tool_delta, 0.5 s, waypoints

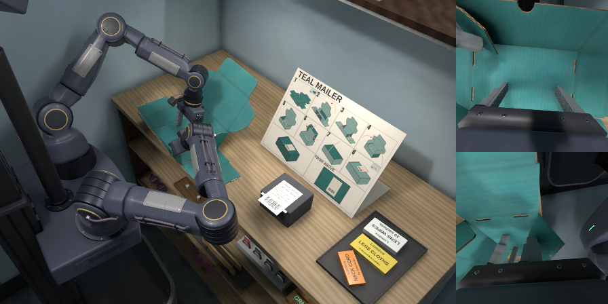R -167 995 1018, -36 77 53, -83 0 -56, 0. L -160 1027 1138, -23 96 -15, -55 0 84, 100. Base. Camera 1043, 0 71 71, 100 1 0

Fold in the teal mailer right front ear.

R513482482500505500501 L498500513500500500501 B500500500
